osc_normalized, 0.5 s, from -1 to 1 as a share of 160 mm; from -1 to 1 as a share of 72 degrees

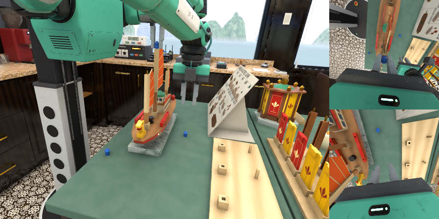R 523 -138 999, 0 0 -100, 100 3 0, 26. L 382 -60 1167, 0 -3 -100, 100 3 0, 17. Base. Camera 586 -742 1200, -22 91 -36, 97 25 4

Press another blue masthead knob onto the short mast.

[0.000, 0.000, 0.000, 0.000, 0.000, 0.000, 0.53, 0.002, 0.001, -0.004, 0.003, -0.001, 0.000, 0.45, 0.000, 0.000, 0.000]
